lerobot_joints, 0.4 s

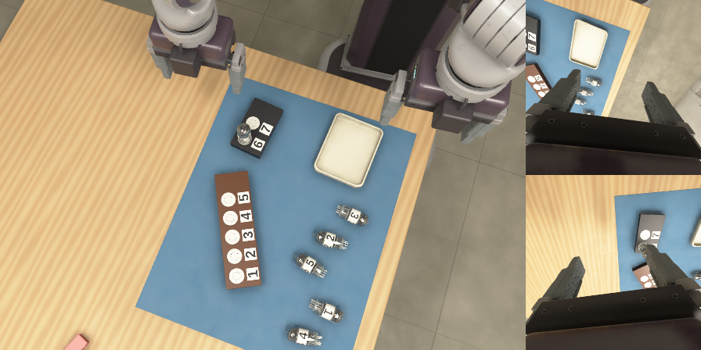R joints 26 28 30 99 0 23 -26, 389 -351 132, 0 0 -100, 0 100 0, 94. L joints -33 33 16 95 0 37 33, 412 -40 188, 0 0 -100, 0 100 0, 94. Torso joints 826. Camera 690 -184 756, -27 -7 -96, -24 97 -1
{"right_j1.pos": 26.1, "right_j2.pos": 27.9, "right_j3.pos": 29.9, "right_j4.pos": 99.2, "right_j5.pos": 0.0, "right_j6.pos": 23.0, "right_j7.pos": -26.2, "right_grip.pos": 100, "left_j1.pos": -33.0, "left_j2.pos": 33.0, "left_j3.pos": 15.6, "left_j4.pos": 94.8, "left_j5.pos": 0.0, "left_j6.pos": 36.6, "left_j7.pos": 33.0, "left_grip.pos": 100, "t1.pos": 825.6}

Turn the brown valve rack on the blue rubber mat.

{"right_j1.pos": 24.3, "right_j2.pos": 28.7, "right_j3.pos": 29.7, "right_j4.pos": 98.3, "right_j5.pos": 1.6, "right_j6.pos": 22.5, "right_j7.pos": -22.3, "right_grip.pos": 88, "left_j1.pos": -30.7, "left_j2.pos": 32.3, "left_j3.pos": 16.4, "left_j4.pos": 95.7, "left_j5.pos": 3.8, "left_j6.pos": 33.8, "left_j7.pos": 27.6, "left_grip.pos": 69, "t1.pos": 825.6}
